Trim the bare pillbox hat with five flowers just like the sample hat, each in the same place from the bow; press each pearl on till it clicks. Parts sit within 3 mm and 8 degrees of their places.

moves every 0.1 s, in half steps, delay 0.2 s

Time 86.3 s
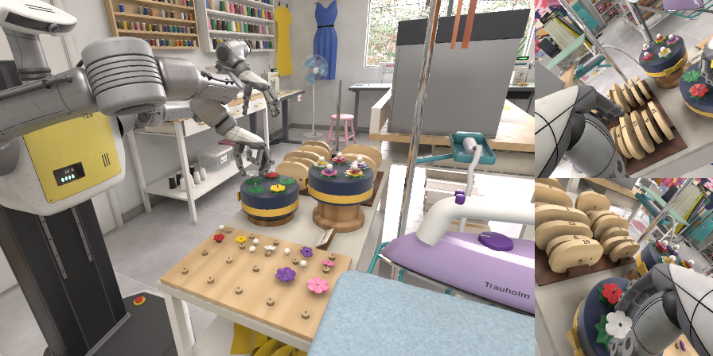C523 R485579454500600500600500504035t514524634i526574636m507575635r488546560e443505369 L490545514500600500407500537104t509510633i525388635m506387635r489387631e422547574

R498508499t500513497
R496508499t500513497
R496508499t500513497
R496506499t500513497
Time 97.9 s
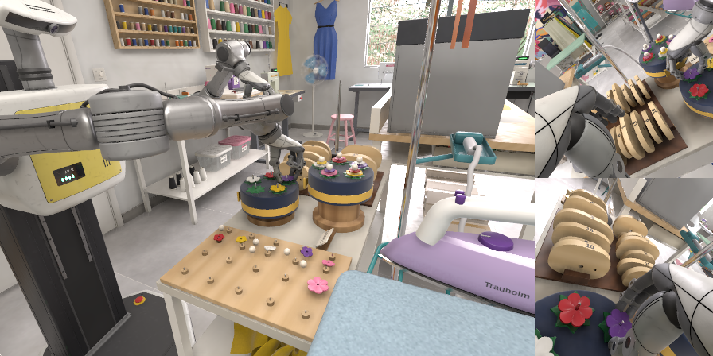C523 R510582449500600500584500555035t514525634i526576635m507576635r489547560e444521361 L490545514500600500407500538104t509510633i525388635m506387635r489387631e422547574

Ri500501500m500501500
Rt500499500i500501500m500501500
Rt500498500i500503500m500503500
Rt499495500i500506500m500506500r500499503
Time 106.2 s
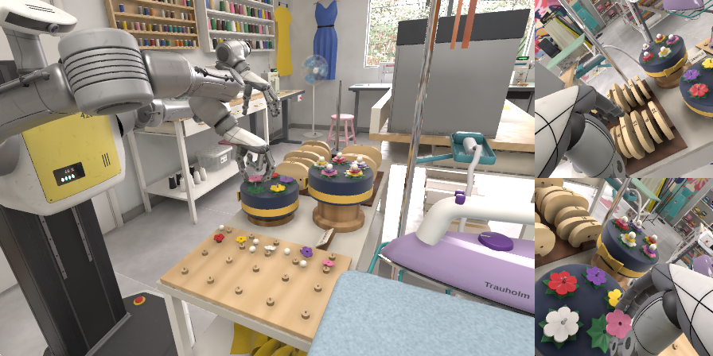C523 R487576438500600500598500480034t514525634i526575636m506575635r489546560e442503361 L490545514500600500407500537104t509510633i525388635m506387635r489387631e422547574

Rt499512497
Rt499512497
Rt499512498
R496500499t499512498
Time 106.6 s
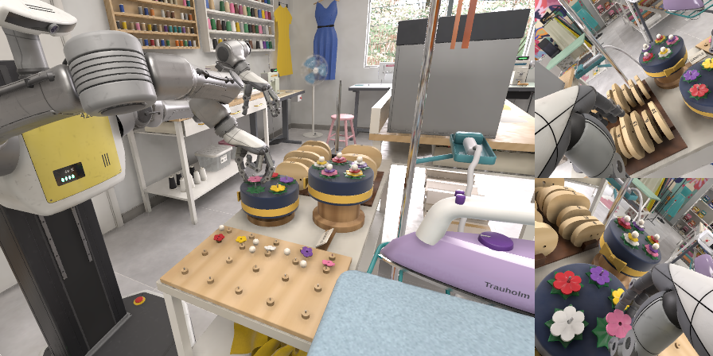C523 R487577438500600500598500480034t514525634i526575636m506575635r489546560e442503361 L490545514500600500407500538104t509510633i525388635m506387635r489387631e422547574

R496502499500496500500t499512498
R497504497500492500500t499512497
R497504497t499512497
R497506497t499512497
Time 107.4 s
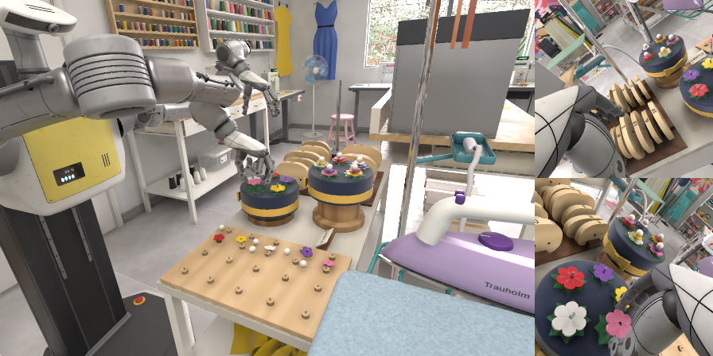C523 R487580438500600500599500483034t514525634i526575636m506575635r489546560e442505360 L490545514500600500407500538104t509510633i525388635m506387635r489387631e422547574

R496508499t499512497
R498508499t498512497
Rt498512497
Rt498512497
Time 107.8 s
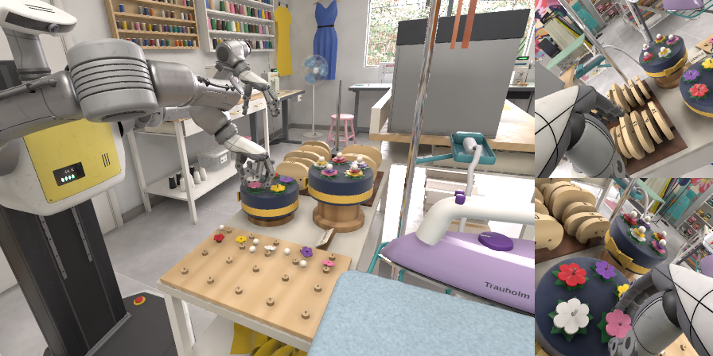C523 R487582438499600500599500483035t514525634i526575636m508575635r489546560e442506360 L490545514500600500407500537104t509510633i525388635m506387635r489387631e422547574

Rt498512497
Rt498512498
Rt499509499i499495499m500496499
Rt500503500i500498500m500499500
Rt500500499i500501500m500501500
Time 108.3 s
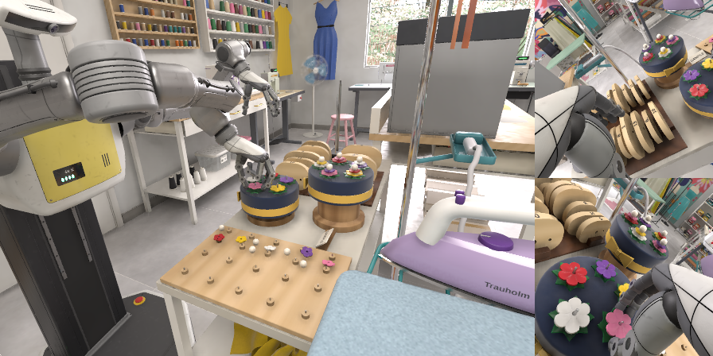C523 R487582438500600500599500483035t514524634i526575636m508575636r489546560e442506361 L490545514500600500407500537104t509510633i525388635m506387635r489387631e422547574

hold
Rt500500499i500501500m500501500
Rt500499500i500501500m500501500
Rt499497501i500503500m500503500
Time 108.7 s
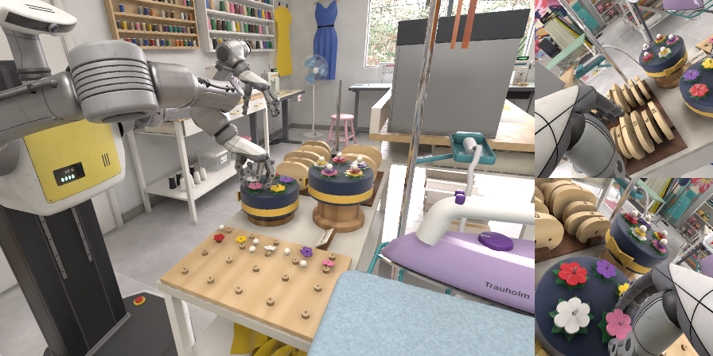C523 R487582438500600500599500483038t514523633i526577636m508577636r489546560e442506361 L490545514500600500407500538104t509510633i525388635m506387635r489387631e422547574

Rt499494501i500506500m500508500r500499503
Rt499496501m500506500r500499506
Rt500499500i500503500m499503500r500499507
Rr500499506
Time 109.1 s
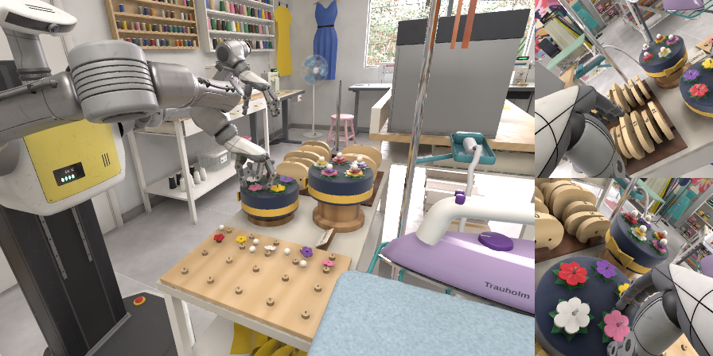C523 R487582438500600500599500483048t513518634i526582636m508583636r489545563e442506361 L490545514500600500407500538104t509510633i525388635m506387635r489387631e422547574

R496488499r500499505
R495478496r500499504
R486470485500496500500r500499502
R473472471500492500500
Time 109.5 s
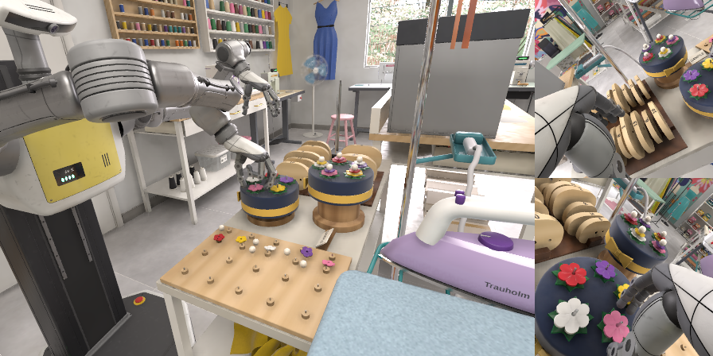C523 R487580438500600500599500483048t513519634i526583636m507583636r489544570e442505360 L490545514500600500407500538104t509510633i525388635m506387635r489387631e422547574

R458484452502490501500e485492439
R445502438502490501500e482502428
R438522427500490500500
R434536426498488499500
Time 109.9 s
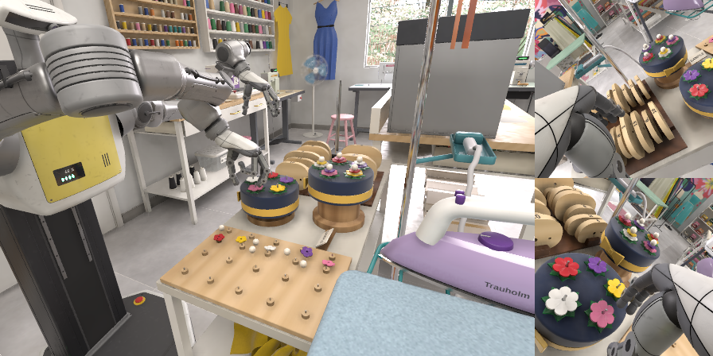C523 R480577429500600501599500489048t513519634i526583636m507583636r489543571e439502349 L490545514500600500407500538104t509510633i525388635m506387635r489387631e422547574

R435548429499488502500
R442556435499490502500
R453562447499492502500
R465560463499492502500
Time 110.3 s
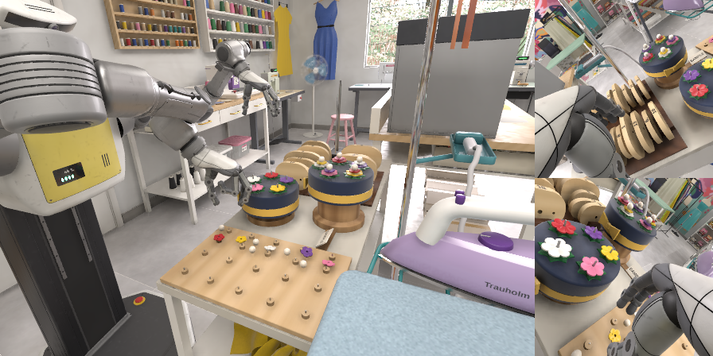C523 R468587415500600500600500497048t513519634i526583636m507583636r489543571e434506333 L490545514500600500407500538104t509510633i525388635m506387635r489387631e421547574

R479548479
R488536490
R495524496500498500500
R496514499
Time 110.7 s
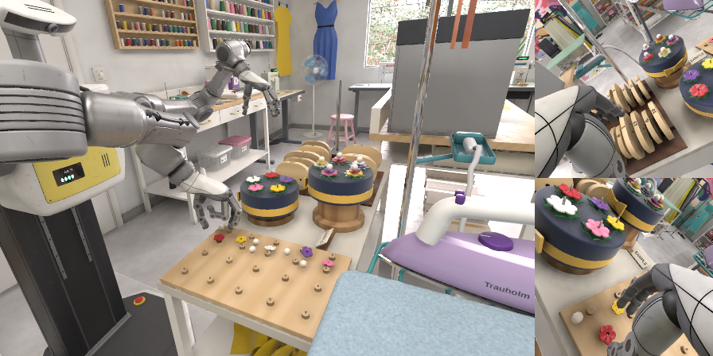C523 R463597409500600500600500501048t513519634i526583636m507583636r489543571e433512329 L490545514500600500407500538104t509510633i525388635m506387635r489387631e421547574

hold
hold
hold
R498508499t501503500i500495500m500496500
R496518501t501505500i500494499m500494499
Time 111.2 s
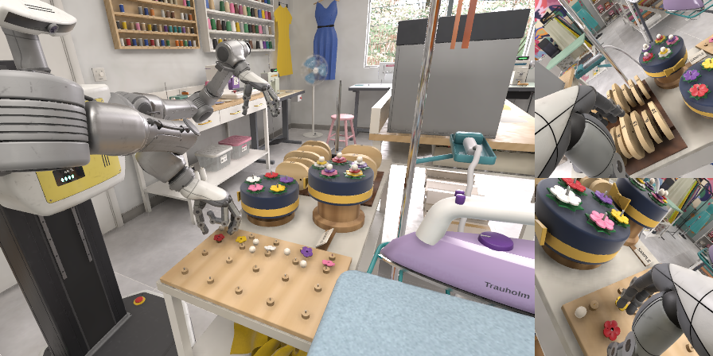C523 R463599409500600500600500502048t513519634i526583636m507583636r489543571e433513329 L490545514500600500407500538104t509510633i525388635m506387635r489387631e421547574

R496524501
R496522499t500501500m500499500
R499516498t500505499i499497500m500498499r500500499
R498510499t500502500i500500501m500499500r500500501
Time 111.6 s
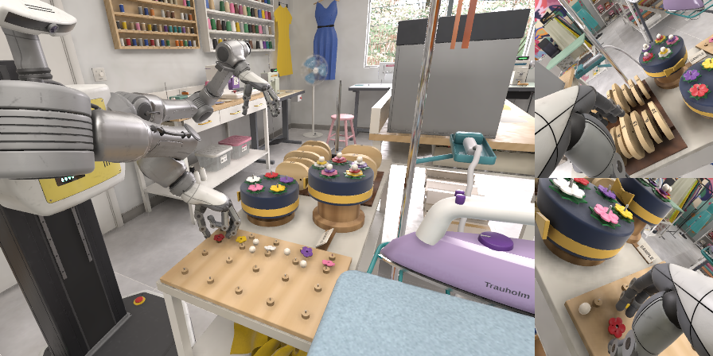C523 R463603410499600500600501502038t514523634i526577635m507578635r489543571e434517329 L490545514500600500407500538104t509510633i525388635m506387635r489387631e421547574

R498504499t500503500i500500501m500498500r499500500
Rt500499500i500501500m500500501r500500501
Rt500499500
hold
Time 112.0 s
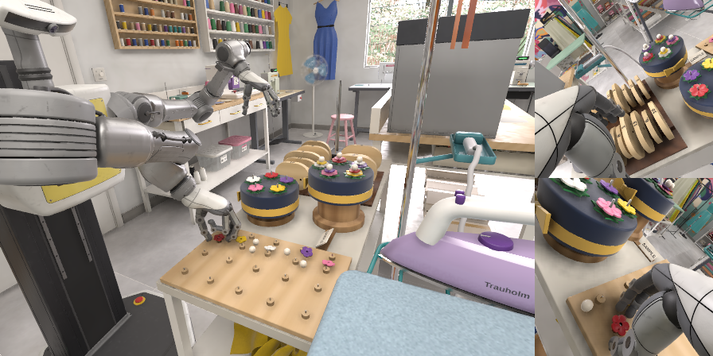C523 R463605409500600500600500502036t514525634i525577635m507577636r489543572e434518329 L490545514500600500407500537104t509510633i525388635m506387635r489387631e421547574

Rt500501500i500498500m500498500
Rt501504500i500496500m500495500
Ri500496500m500495500
Ri500495500m500495500
Rt500503501i500496500m500495500
Ri500495500m500495500
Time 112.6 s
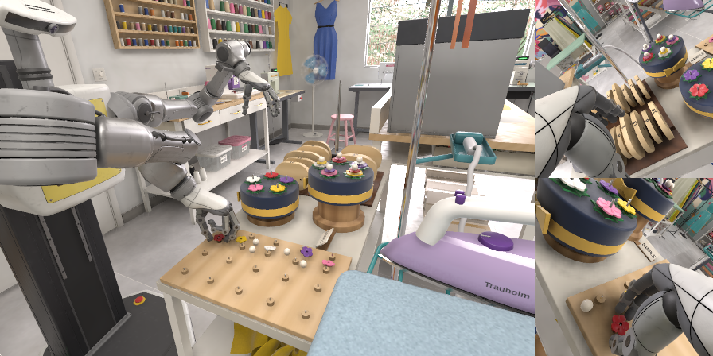C523 R463605409500600500600500502027t515529634i525572635m507571636r489543572e434518329 L490545514500600500407500538104t509510633i525388635m506387635r489387631e421547574

Rt501504500i500495500m500494500
Rt500500499i500495500m500500499
Rt501505499i500499500m500498499
Rt501510498i499499499m500497498r500500498
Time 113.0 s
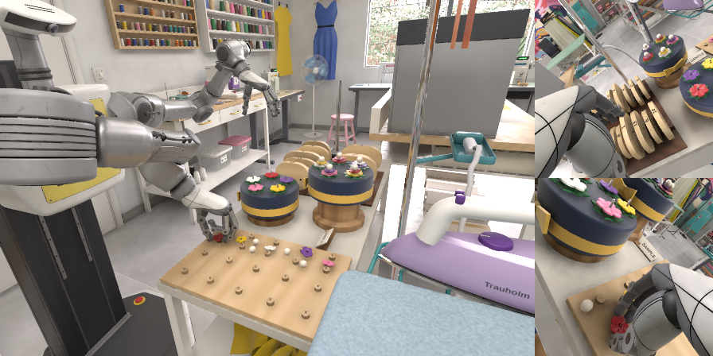C523 R463605409500600500600500502022t515529635i526567636m507567636r489543572e434518329 L490545514500600500407500538104t509510633i525388635m506387635r489387631e421547574

R498496499t501512498i499498499m500495499r500500497
R498488499t501510498r500500497
R498478499t501509498i500496499m500495498r500500497
R500460500500502500500t501508498r500500497
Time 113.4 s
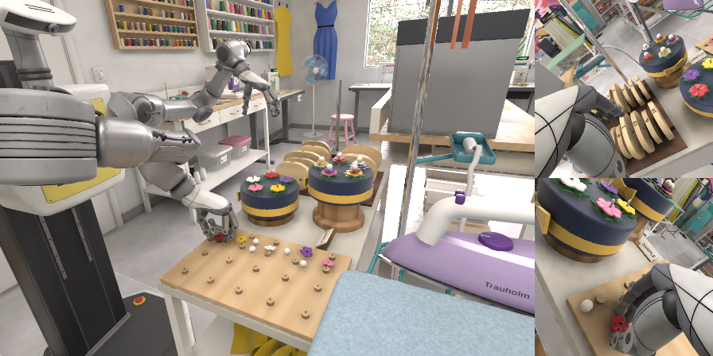C523 R463604409500600500600500502021t515531634i525569636m507568636r489543569e434517329 L490545514500600500407500538104t509510633i525388635m506387635r489387631e421547574

R505444504500504500500t501508498r500500497
R519430514500506500500
R535424523500508500500t501509498m500495498r500501497
R554426535500508500500
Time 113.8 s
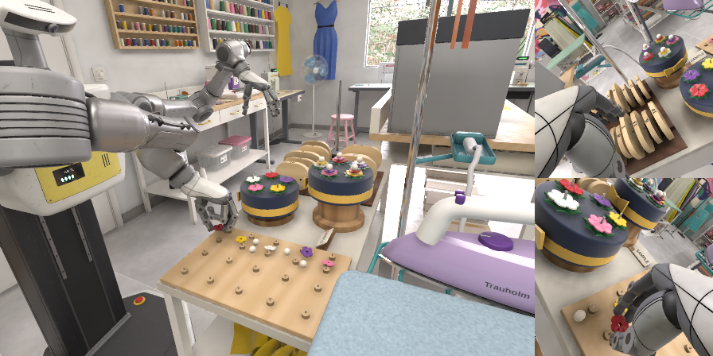C523 R465594411500600500600500499021t515531634i526568636m507568636r489543565e433510330 L490545514500600500407500538104t509510633i525388635m506387635r489387631e421547574

R569434543500510500500t501509498i499495499r500501497
R579444550500512500500t501510498r500501497
R583454552501512498500t501510498m500494498
R584464554501512498500t501511497i499495498r500501499
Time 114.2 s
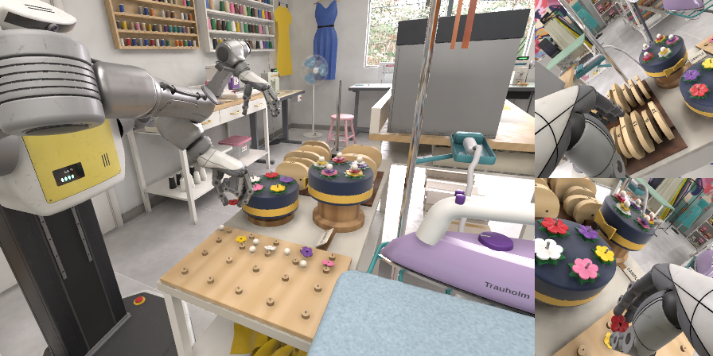C523 R478581419499600500600501492021t515531634i526568636m507568636r489545562e436503340 L490545514500600500407500537104t509510633i525388635m506387635r489387631e421547574

R586474555501512498500t501512497r499501499
R577484550501512498500t501512497
R565492540501510496500t501512497m499493497
R546502528501508496500t501512497i499494498
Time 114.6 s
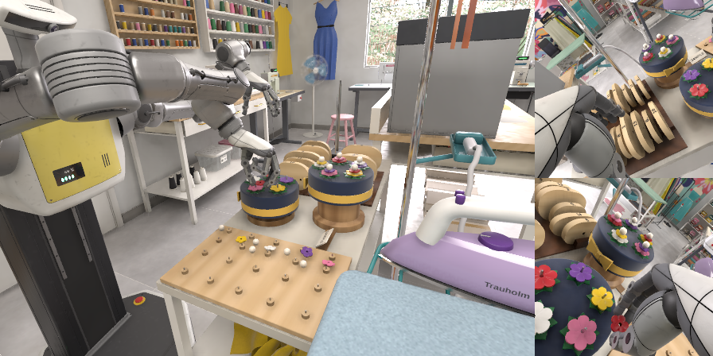C523 R495575431498600500599502483021t515531634i526568635m507568636r489546560e441504355 L490545515500600500407500537104t509510633i525388635m506387635r489387631e422547574

R530508517501508496500
R514512508
R504508501
R499504498t501509498i499497499m500496499
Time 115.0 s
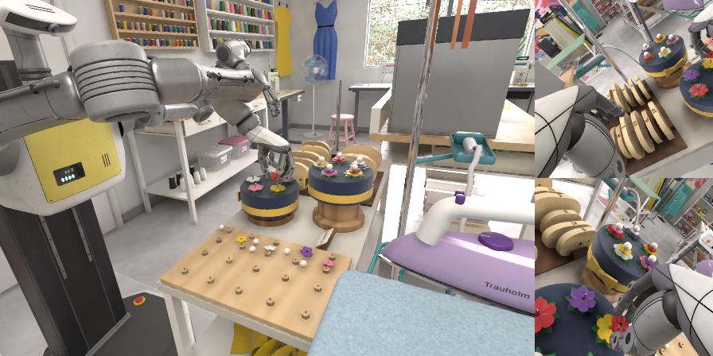C523 R503576436499600500598501478020t515531634i526568635m506567635r488546560e443506363 L490545514500600500407500537104t509510633i525388635m506387635r489387631e422547574

Rt501509498
Rt501509498i499496499
Rt500508498r500500501
hold
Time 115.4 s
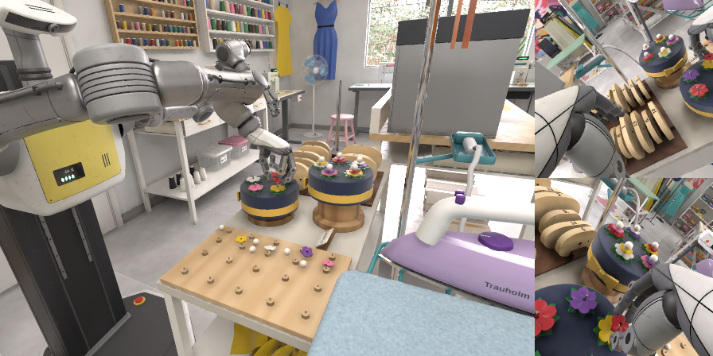C523 R503577435500600500598500478021t515531634i526568635m506568636r488546560e443507362 L490545514500600500407500538104t509510633i525388635m506387635r489387631e422547574

R496500499500504500500
R497502497500508500500
R496506499
R498506499t500509498
R498508499t500509498
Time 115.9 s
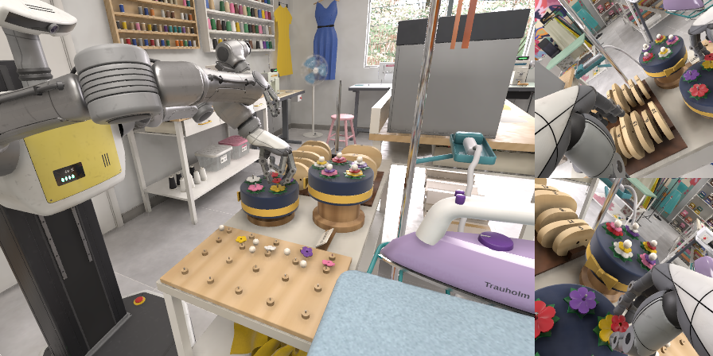C523 R503578435500600500597500475021t515531634i526568635m506568636r488546561e443507363 L490545514500600500407500537104t509510633i525388635m506387635r489387631e422547574

R498506499t500508498
R496508499t500508498
R496506499t500508498
R496504499t500509498
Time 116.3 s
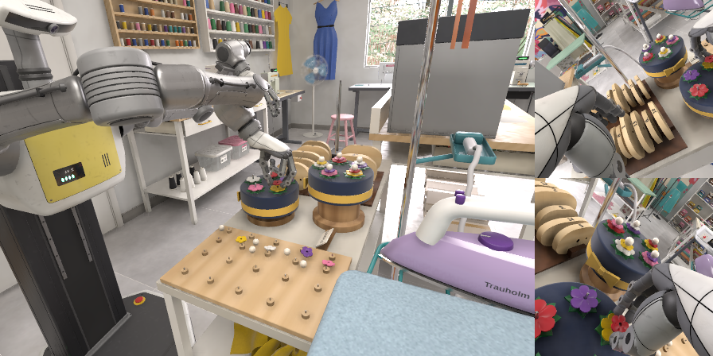C523 R503580435500600500597500475021t515531634i526568635m506568636r488546561e443508364 L490545514500600500407500538104t509510633i525388635m506387635r489387631e422547574

Rt500509498
Rt500509498
R499498498t500509498
Rt500506498i499497499m500496498
Rt500502500i500499500m500499500
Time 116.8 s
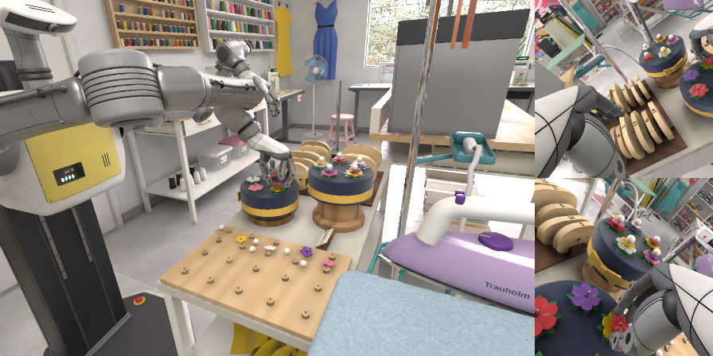C523 R503581435500600500597500475021t515531634i526568635m506568636r488546561e443508364 L490545514500600500407500538104t509510633i525388635m506387635r489387631e422547574

Rt500499500i500501500m500501500
hold
Ri500501500m500501500
Rt500499500i500501500m500501500
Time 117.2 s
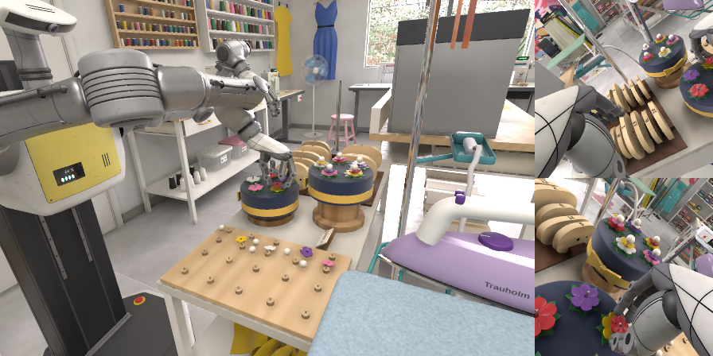C523 R503581435500600500597500475024t515529635i526569635m506569636r488546561e443508364 L490545514500600500407500537104t509510633i525388635m506387635r489387631e422547574

Rt500497500i500504500m500504500
Rt499495500i500506500m500508500r500499503
Rt500497500r500499506
Rm500503500
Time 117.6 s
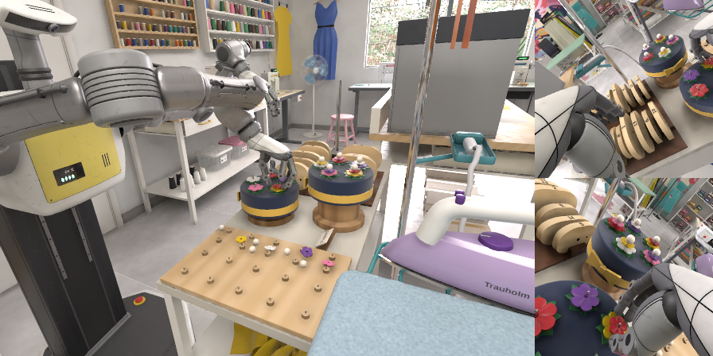C523 R503581435500600500597500475030t515526635i526573635m506573636r488546562e443508364 L490545514500600500407500537104t509510633i525388635m506387635r489387631e422547574

R496496499r501499506
R496488499m501499500r501498505
R499478496
R504476478504494501500t500501500
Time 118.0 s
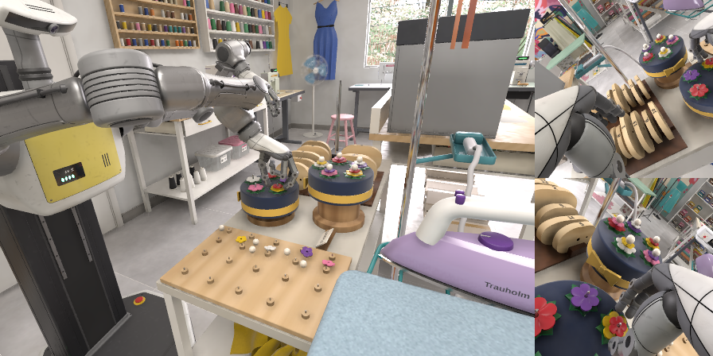C523 R503580435500600500597500475035t514525634i526576635m506576636r489544569e443508363 L490545514500600500407500537104t509510633i525388635m506387635r489387631e422547574

R513480456511488505500
R521492427517484507500
R528502412519482508500
R525514416517482505500
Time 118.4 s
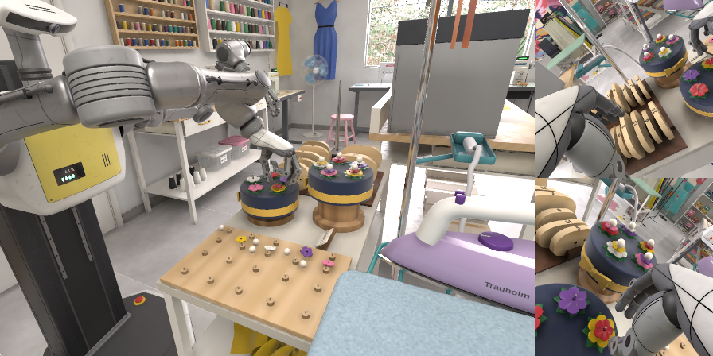C523 R506577428497600506598504482034t514526634i526576635m507576636r489543571e441509353 L490545515500600500407500538104t509510633i525388635m506387635r489387631e422547574

R520520431515484505500
R513524456510490503500
R504522478506494502500
R500512494
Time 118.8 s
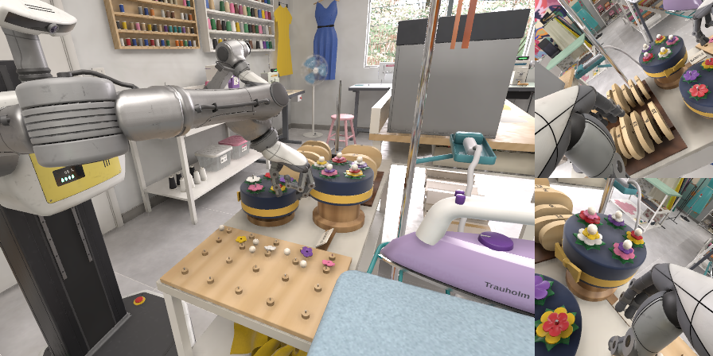C523 R511581414491598516599510494034t514526634i526576635m507576636r489543571e438517338 L490545514500600500407500537104t509510633i525388635m506387635r489387631e421547574

hold
hold
hold
R496500499t500499500i500502501m500499499
Rt498491501i498511502m499491494
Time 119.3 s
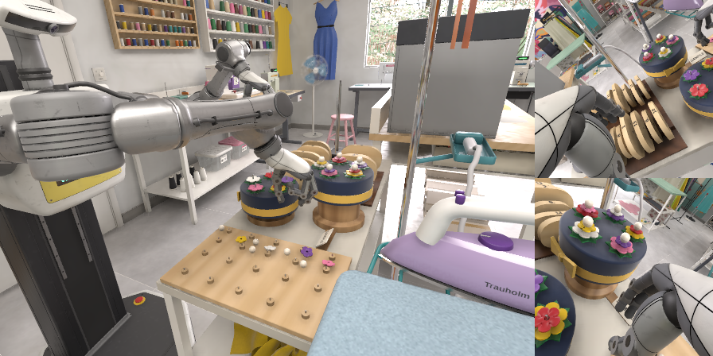C523 R511582413491598516599510495034t514526634i526576635m507576636r489543571e438518337 L490545514500600500407500537104t509510633i525388635m506387635r489387631e421547574

Rt496479501i496521502m498476476
Rt496473500i493526500m499476460
Rt496473498i493522498m502483456
Ri494515496m502494473
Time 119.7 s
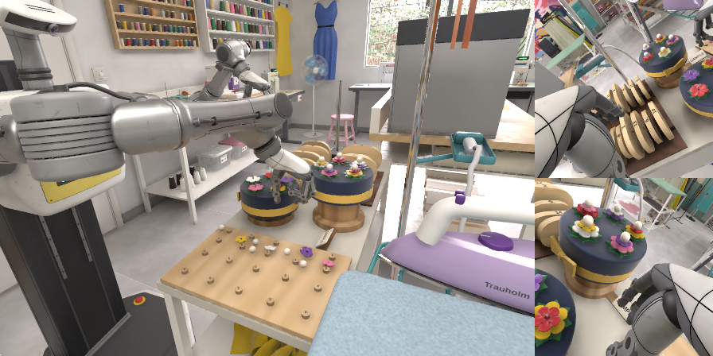C523 R511582413491598516599510494052t511507636i522597638m505552611r489543571e438518336 L490545514500600500407500538104t509510633i525388635m506387635r489387631e421547574

Rt499492498m500499487
Rm500500495
hold
R499496498502498499500t501505501i500499500
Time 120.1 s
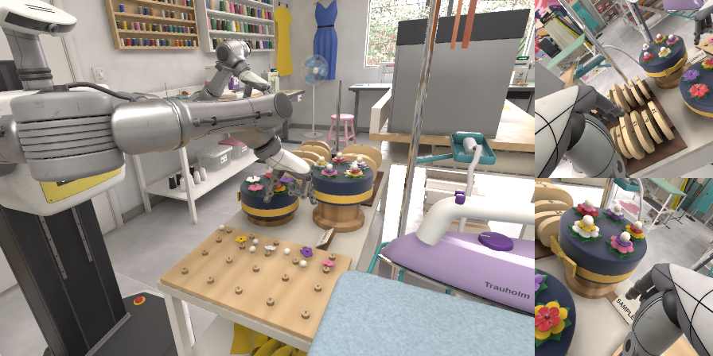C523 R511582413491598516599510494071t509490633i516607636m507547582r489543571e438518337 L490545514500600500407500538104t509510633i525388635m506387635r489387631e421547574

R500492492504498499500t501509501i500496500
R504492480506494502500t502511500i500494499
R508498465510492503500t502510500i500496499
R515510448512488501500t502509499i500497498
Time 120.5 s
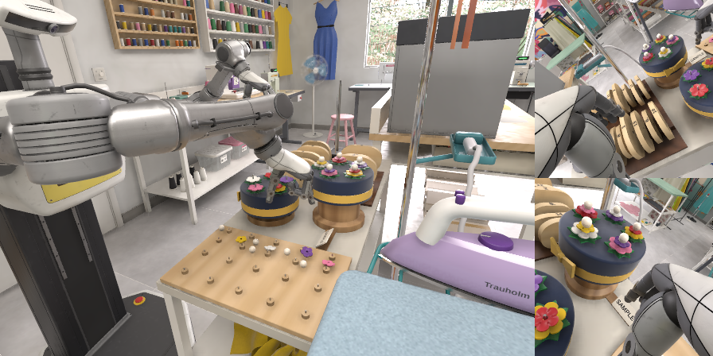C523 R511582412491598518599510497059t510499634i516601637m507547581r489543571e437519334 L490545514500600500407500537104t509510633i525388635m506387635r489387631e421547574

R519524435514488502500t502510496i500496499
R521536429516486503500t502510492i500493496
R522546425516486503500t503510490i500490493
R520550433515486500500t502510492i500490490
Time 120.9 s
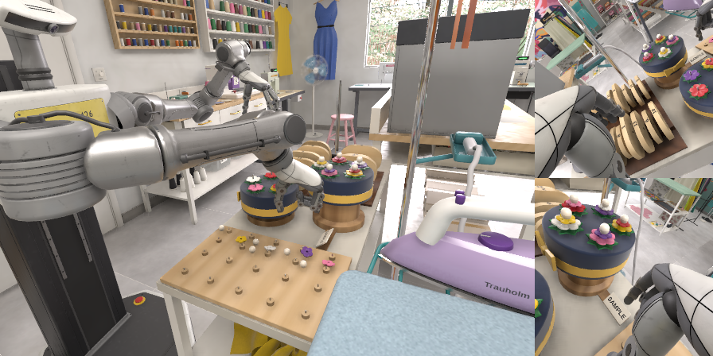C523 R516587398486595527599513508040t513514628i516592633m507547581r489543571e433529326 L490545514500600500407500538104t509510633i525388635m506387635r489387631e421547574

R515552448513490500500t502509496i500491492
R510546467511492499500i500491495
R503538482t499496503i500500501m500500499
R500524492502498499500t499499501i500497499m500500497r500501498
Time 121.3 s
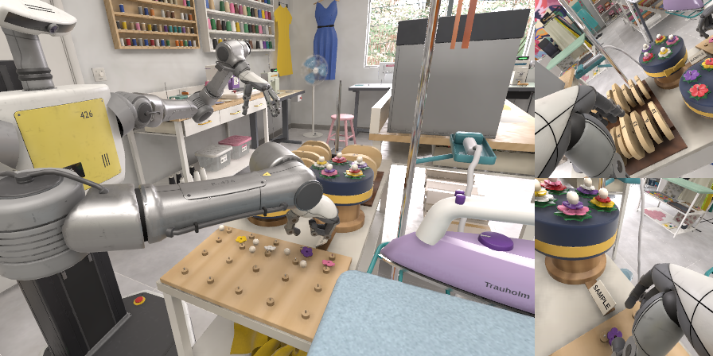C523 R519597389483593533598512517024t515523623i517580624m507547581r489543571e430542322 L490545514500600500407500537104t509510633i525388635m506387635r489387631e421547574

R499514498t499495500i500497499m500500499r500500501
R498506499t500501498i500499499m500500501r500500501
R496502501500500500500t500502499i500498500
Rt501504499
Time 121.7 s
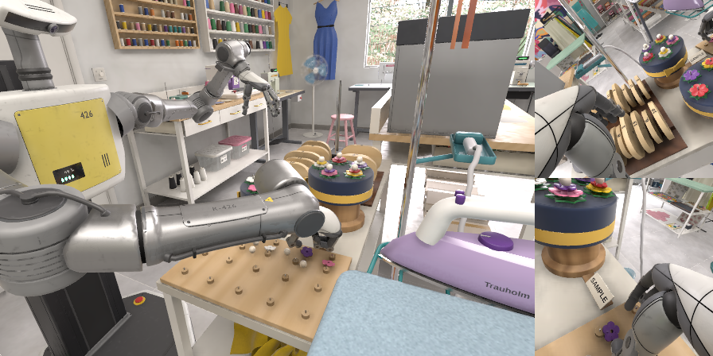C523 R520600389483593534598512517027t515520623i517578624m507547580r489543571e429545323 L490545514500600500407500537104t509510633i525388635m506387635r489387631e421547574

R496498499
Rt500503500
R498500499t500502499i500497499
R495504503498500499500t500502500i500500499
R492514506496500499500t500501500
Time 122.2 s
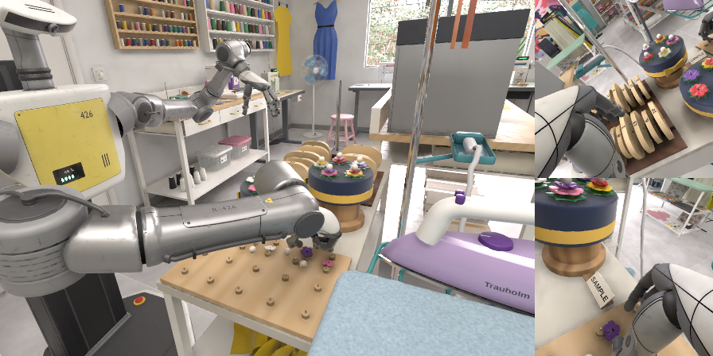C523 R519600389483593534598512517022t515524622i517577624m507547580r489543571e429546322 L490545514500600500407500538104t509510633i525388635m506387635r489387631e421547574

R490526514493500496500i500501500
R490528514493500496500
R493520510
R495510503
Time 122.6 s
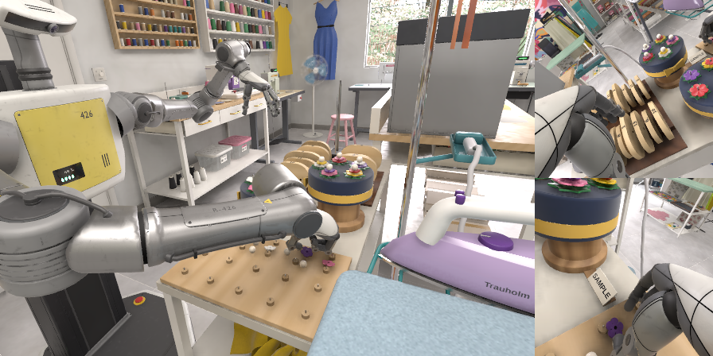C523 R518605391484594531598511517021t515525622i517577623m507547580r489543571e429546323 L490545514500600500407500537104t509510633i525388635m506387635r489387631e421547574

R496506501
hold
hold
hold
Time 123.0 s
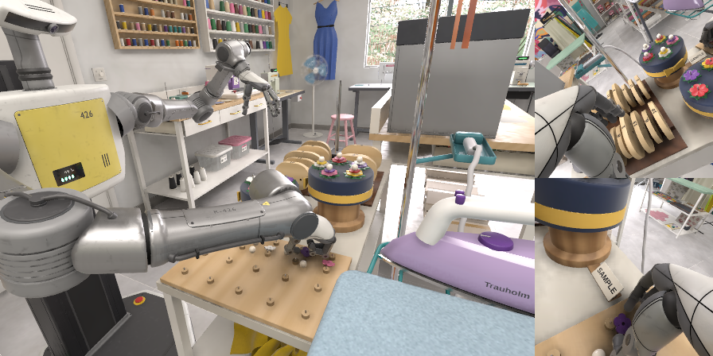C523 R518607392485594530598511517021t515525622i517576623m507547580r489543571e429547323 L490545514500600500407500537104t509510633i525388635m506387635r489387631e421547574

Rt500504500i500497501
Rt501505500i500496501
Rt501505500i501495500
Rt501505500i501494500
Rt501505500i501494500
Rt501505500i500495500
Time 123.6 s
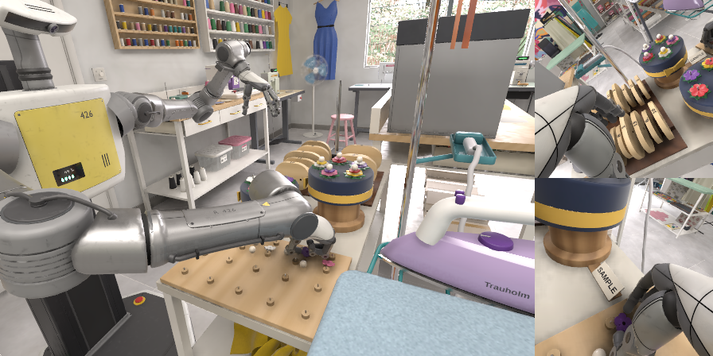C523 R518607392485594530598511517014t516530622i518572624m507547580r489543571e429547323 L490545514500600500407500538104t509510633i525388635m506387635r489387631e421547574

Rt500502499i500498498m500500499
Rt500505498i500495497m500500497r500500497
R498498499t500505498m500500496
R499494498t500505499i501495499r500500497
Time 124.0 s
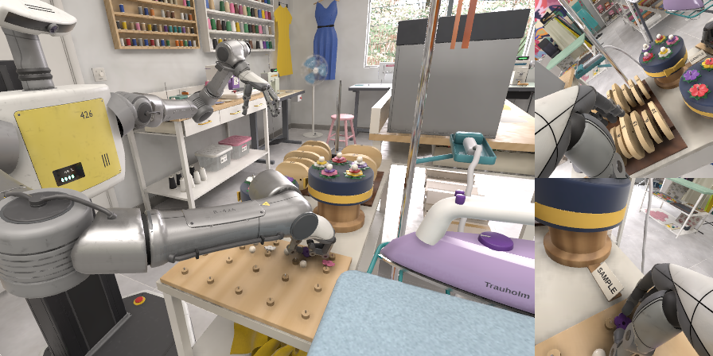C523 R518607392485594530598511517010t517532622i518569624m507547580r489543571e429547323 L490545514500600500407500538104t509510633i525388635m506387635r489387631e421547574

R499488496m500500497r500500497
R500484494t500505499m500500497r500500497
R499486496m500500497r500500497
Rm500500497r500500497
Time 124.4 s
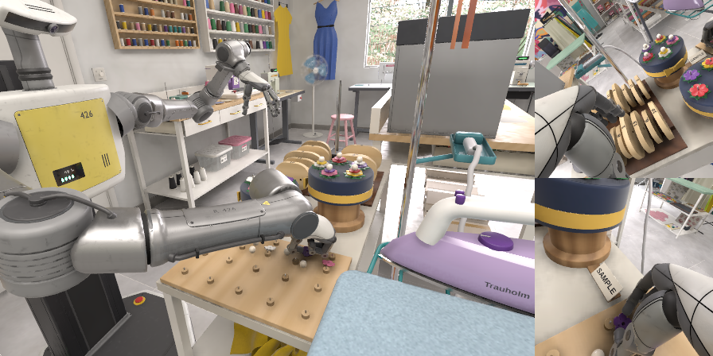C523 R518606391485594530598511517010t517532623i518569624m507547575r489543567e429546323 L490545514500600500407500537104t509510633i525388635m506387635r489387631e421547574

R498496499
Rm500500497r500501498
hold
R496500499
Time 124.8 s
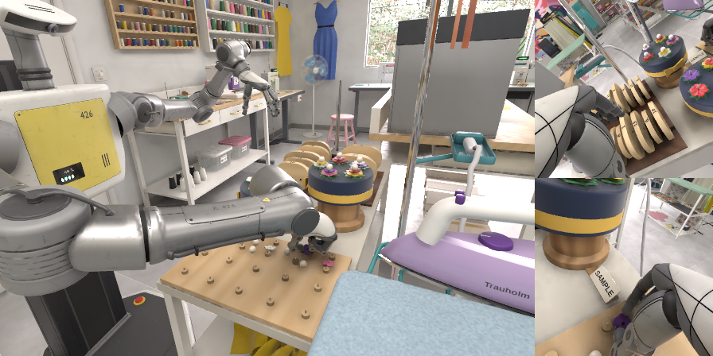C523 R518605391485594530598511517010t517532623i518569624m507547572r489544564e429546323 L490545514500600500407500537104t509510633i525388635m506387635r489387631e421547574

R496504501m500501499r500501499
R495508503
R497508503
R498504501
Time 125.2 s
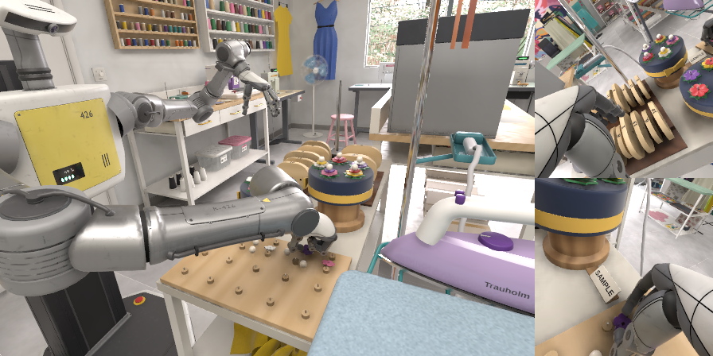C523 R518605391485594530598511517010t517532623i518569624m507548570r489545562e429546323 L490545514500600500407500537104t509510633i525388635m506387635r489387631e421547574

hold
hold
Rt500504499i500497499
Rt500501500i500499500
Rt500499500i500501500
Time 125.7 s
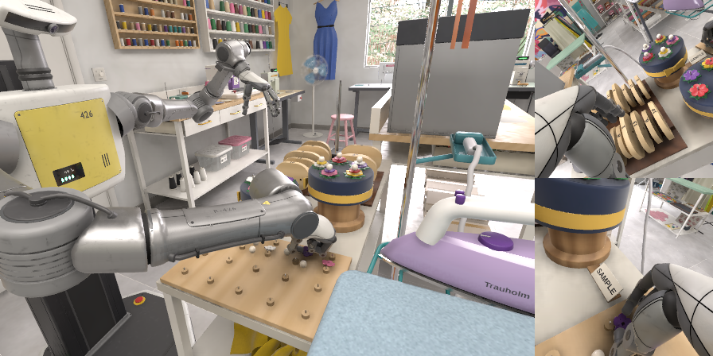C523 R518607391485594530598511517010t517532623i518569624m507548569r489545562e429547323 L490545514500600500407500537104t509510633i525388635m506387635r489387631e421547574

hold
Rt500499500i500501500
Rt500498500i500502500
Rt499496500i499505500m500499505r500499504
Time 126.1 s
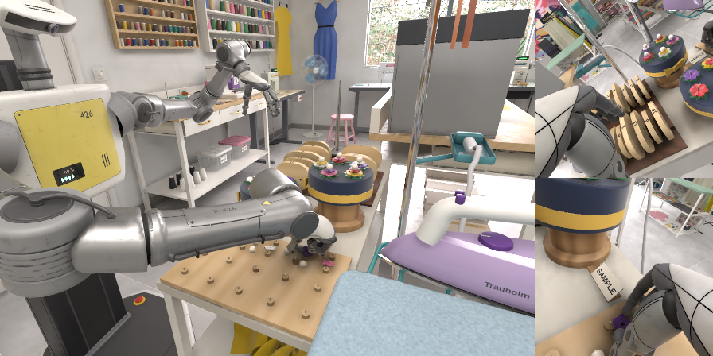C523 R518607391485594530598511517012t516531623i518570624m507548569r489545562e429547323 L490545514500600500407500538104t509510633i525388635m506387635r489387631e421547574

Rt499494500i499506500m500499507r500499506
Rm500499508r500499506
Rm500500506r500499505
hold
